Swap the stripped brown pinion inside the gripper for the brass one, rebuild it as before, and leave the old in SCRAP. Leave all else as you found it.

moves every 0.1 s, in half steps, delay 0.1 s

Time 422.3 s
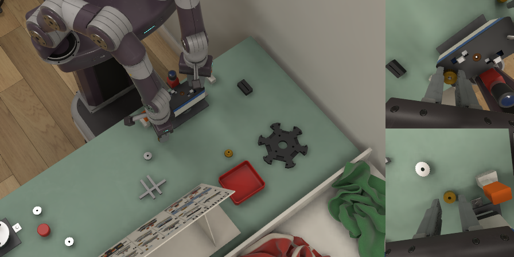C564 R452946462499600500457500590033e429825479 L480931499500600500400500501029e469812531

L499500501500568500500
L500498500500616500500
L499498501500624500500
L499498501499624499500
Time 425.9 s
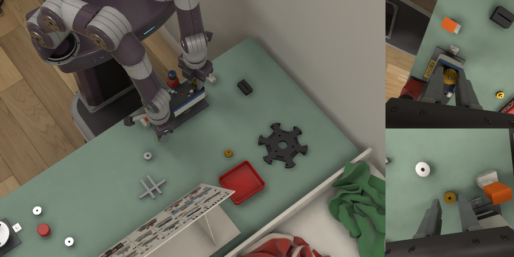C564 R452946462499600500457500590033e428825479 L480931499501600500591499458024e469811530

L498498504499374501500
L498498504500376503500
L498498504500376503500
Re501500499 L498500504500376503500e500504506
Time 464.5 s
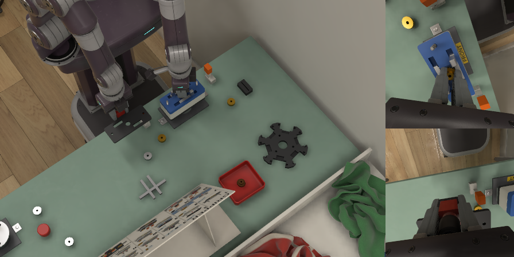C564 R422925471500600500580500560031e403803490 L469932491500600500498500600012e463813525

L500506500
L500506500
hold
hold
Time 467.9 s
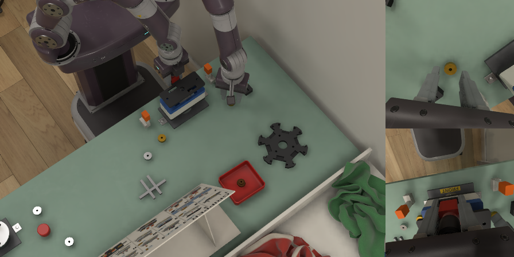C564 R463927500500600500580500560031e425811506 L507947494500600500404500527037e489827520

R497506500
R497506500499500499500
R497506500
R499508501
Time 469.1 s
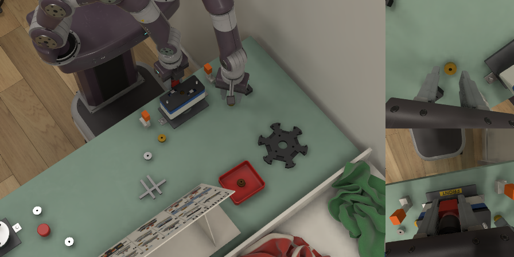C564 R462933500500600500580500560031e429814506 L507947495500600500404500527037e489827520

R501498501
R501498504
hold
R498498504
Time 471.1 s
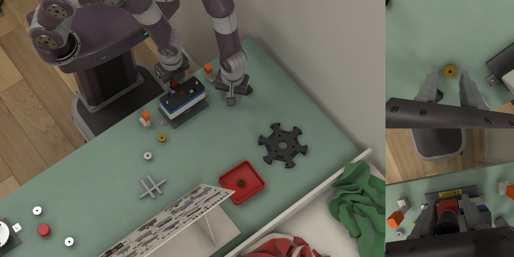C564 R463934500500600500580500559044e429815506 L507950494500600500404500527037e489829519

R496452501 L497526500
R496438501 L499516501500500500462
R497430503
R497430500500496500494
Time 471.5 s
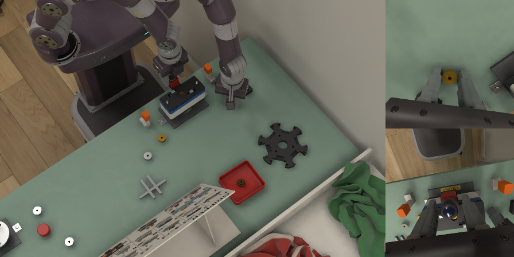C564 R462922500501600500580500559044e422808507 L507954494500600500404500527024e491833517

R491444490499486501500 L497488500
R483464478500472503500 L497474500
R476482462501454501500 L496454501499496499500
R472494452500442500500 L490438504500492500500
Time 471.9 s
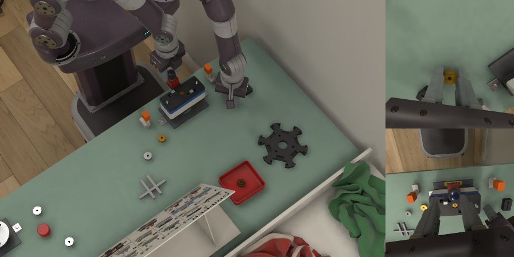C564 R460914496500600500567500574038e415803505 L507950494500600499404500526024e489829519

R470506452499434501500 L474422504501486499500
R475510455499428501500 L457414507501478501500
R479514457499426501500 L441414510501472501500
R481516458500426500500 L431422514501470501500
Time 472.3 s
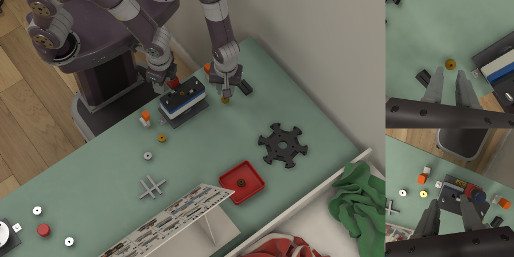C564 R455916486500600500523500597038e414803501 L499933496501600499401501512001e480815527

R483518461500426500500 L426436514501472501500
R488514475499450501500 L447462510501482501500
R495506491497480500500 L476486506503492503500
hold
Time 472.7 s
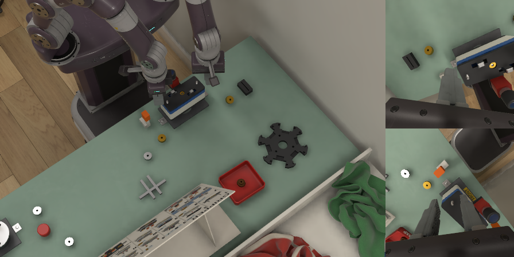C564 R452919480500600500488500599038e415805497 L489924498501600500400501499000e472809532

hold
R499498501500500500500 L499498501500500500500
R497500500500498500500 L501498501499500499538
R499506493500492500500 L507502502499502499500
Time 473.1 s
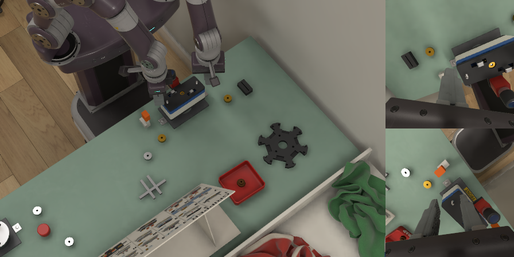C564 R452919480500600499487501599038e415805497 L489925498501600500400501498000e472809532

R499512484500482500500 L520508501500504500500
R501520475500466500500 L537520502500510500500
R501526469500450500500 L547532501500518500500
R502530466500436500500 L552552501500526500500
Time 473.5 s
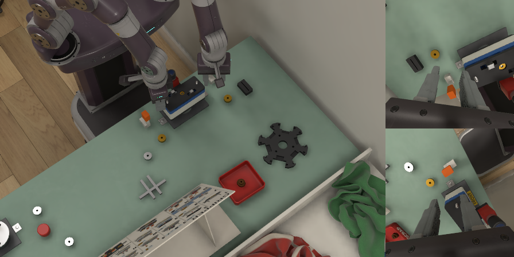C564 R452923475500600500465500594038e417808494 L496929498500600500400500506038e477812530

R500532467500426500500 L550566501499532499500
R500534470500422500500 L535570503499528499500
R500532473499422499500 L518560502499522499500
R500532476499422499500 L507544502499514499500
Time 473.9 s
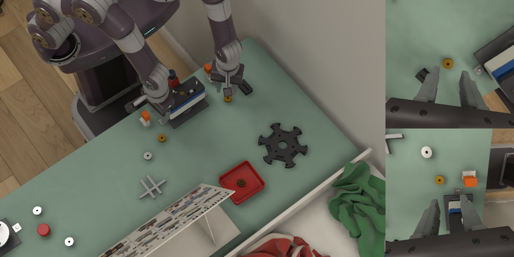C564 R453930469500600500421500561038e421813488 L504943498500600500403500525038e486822523

R500534479500422500500 L501528501
R500538479500422500500 L499512501499502499500
R501540480500424497500 L499504501
R499542484500432497500
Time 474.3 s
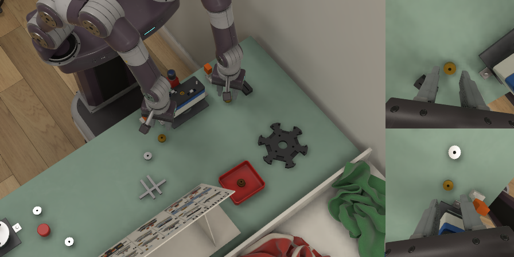C564 R453939464500600500401500510038e425819483 L504947498500600500404500528038e487825522

R498540489499442499500
R497532494499460499500
R499524499500476500500
R500512500500490500500
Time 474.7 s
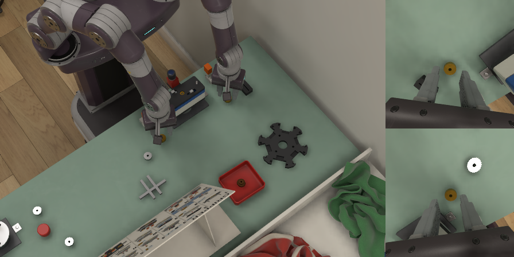C564 R453946463500600500402500479038e428825479 L504947498500600499404500528038e487825522

hold
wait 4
R497498500
hold
hold
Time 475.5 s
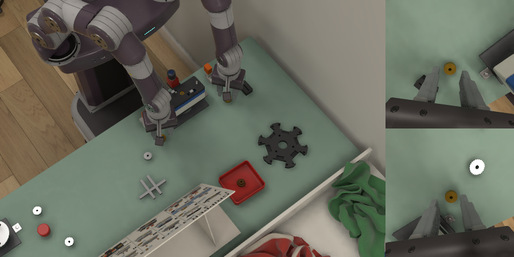C564 R453946462500600500403500478038e428825479 L504947498500600499404500528038e487825522

hold
L497506500
L497518500
L497528500
L497534500
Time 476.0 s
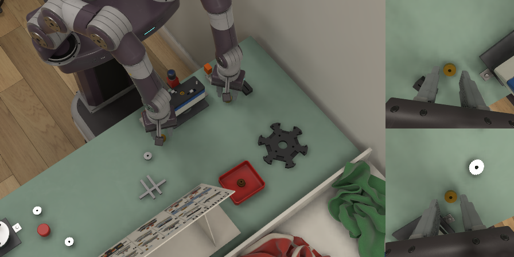C564 R453946462500600500403500478038e428825479 L504949498500600500404500528038e488828520

L499526499
L499516501
hold
hold
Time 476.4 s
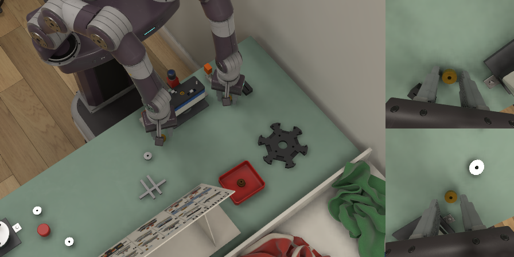C564 R453946462500600500403500478038e428825479 L504954497500600500404500528038e489831518

hold
L499498501500500500462
hold
hold
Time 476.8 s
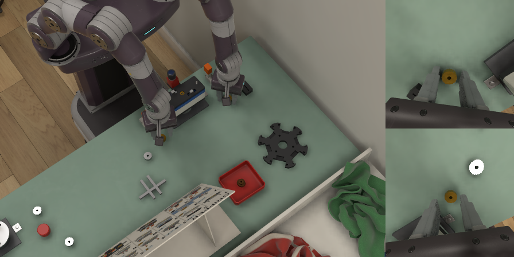C564 R453946462500600500403500478038e428825479 L504954498500600500404500528024e489831518

hold
L500492500
L500484500
L497466500
L494448503500496500500
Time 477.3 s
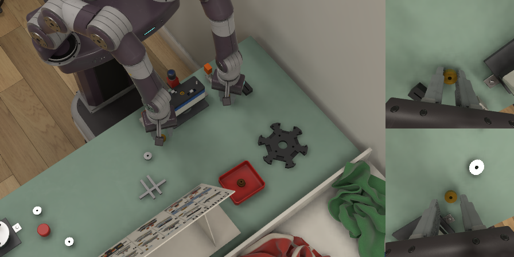C564 R453946462500600500403500478038e428825479 L504952497500600499404500528024e489829520

L487428504500490500500
L476414503500482500500
L459410502503474500500
L445414505501470501500
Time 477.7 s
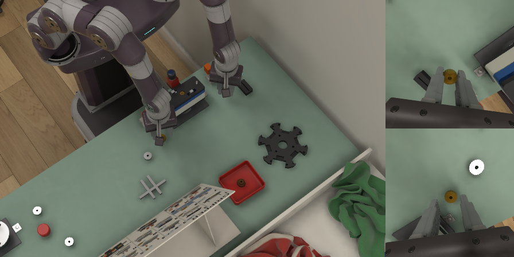C564 R453946462500600500403500478038e428825479 L501937498501600499402501519024e481816527

L435426505501470501500
L427440507501472501500
L429462505501476501500
L440484506500484503500
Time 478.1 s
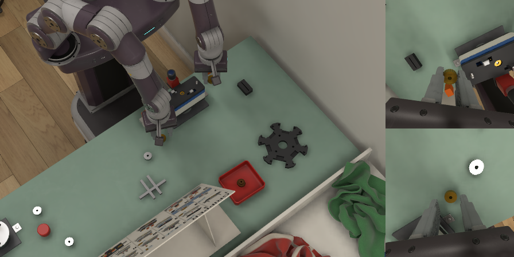C564 R453946462500600500403500478038e428825479 L488923499502600500400502498024e470807535

L457504504500490503500
L474516502501494501500
L489516502501496501500
L496508501
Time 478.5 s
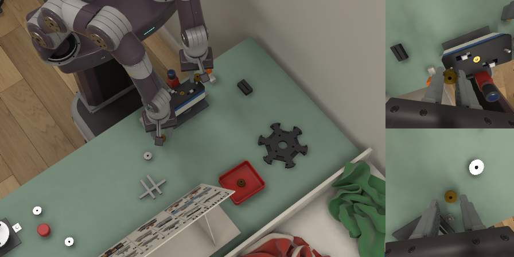C564 R453946462500600500403500478038e428825479 L480924499501600501400501491024e468807533

hold
hold
hold
L499500501
L499504501
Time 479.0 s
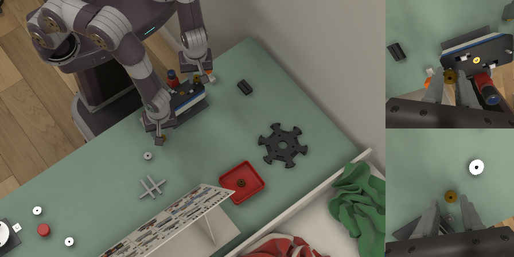C564 R453946462500600500403500478038e428825479 L480925499500600500400500491024e468807533

L497508503
L497508500
L499506501
hold
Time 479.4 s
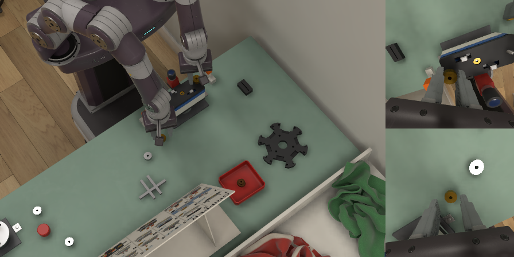C564 R453946462500600500403500478038e428825479 L480927499500600500400501491024e468808532

L500500503
L498500504
hold
L496500501
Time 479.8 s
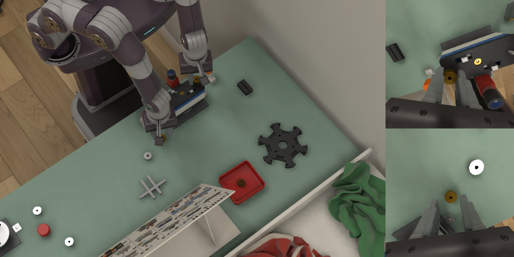C564 R453946462500600500403500478038e428825479 L480927500501600500400501491024e468808532

hold
L499502501
L499506501
L499508501
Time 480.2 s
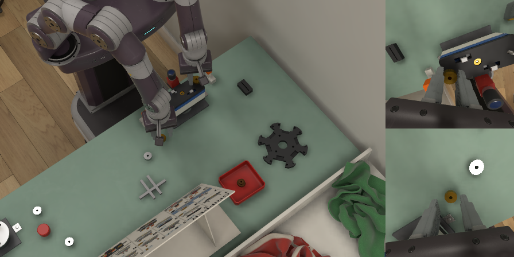C564 R453946462500600500403500478038e428825479 L480928500501600500400501491024e468809531

L499508501
L499508501
L499506501500522500500
L499502501500570500500
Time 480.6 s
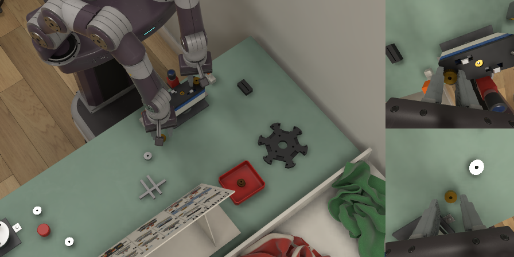C564 R453946462500600500403500478038e428825479 L480930500501600500400501492024e469810530

L499500501499608499500
L499500501499622499500
L497500503499624499500
L497500503500624497500
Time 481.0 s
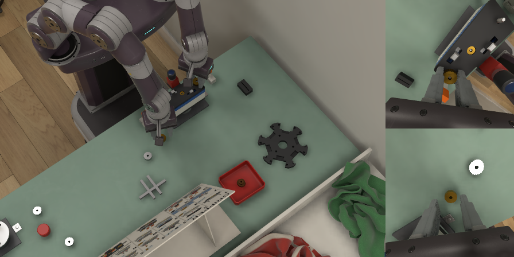C564 R453946462500600500403500478038e428825479 L480930499500600500422500562024e469810530

L497500503500624497500
L497500503500624497500
L497500503500626500500
L497500503500624500500
